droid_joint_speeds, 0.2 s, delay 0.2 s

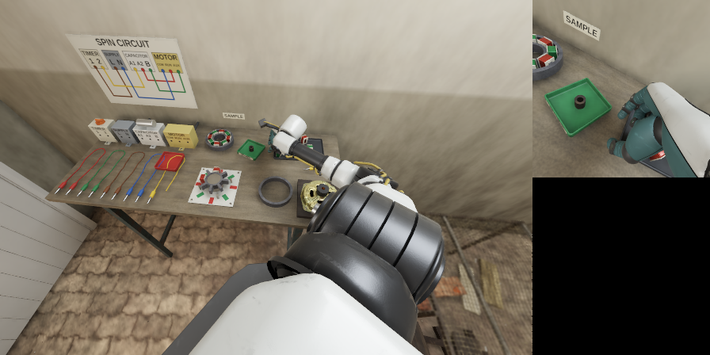R joints -3 51 87 30 -49 62, 454 -567 69, 24 21 -95, 65 -76 0, 20, tips 15 23 124, 15 71 125, 7 43 74, -10 40 66, -21 39 60. Torso joints 439. Base. Head -49 52. Camera 40 -63 685, 40 -46 -79, -76 -65 0

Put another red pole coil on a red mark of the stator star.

[0.00, -0.02, -0.18, -0.51, -0.29, 1.08, 0.79, 0.000, 0.000, 0.000, 0.000, 0.000, 0.000, 0.000, 0.000, 0.000, 0.000, 0.000, 0.000, 0.000, 0.000, 0.000, 0.000, 0.000, 0.000, 0.00, 0.00, 0.00]
